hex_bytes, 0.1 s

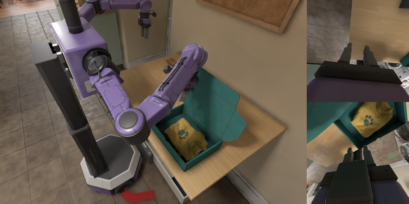R 123 535 577, -11 99 6, 9 7 -99, 33. L -65 547 1219, -5 99 -11, 52 -7 -85, 37. Base. Camera 795, 0 71 71, 100 0 0

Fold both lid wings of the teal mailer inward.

8157F57678307D68E7A668008008008008008009A9800800800
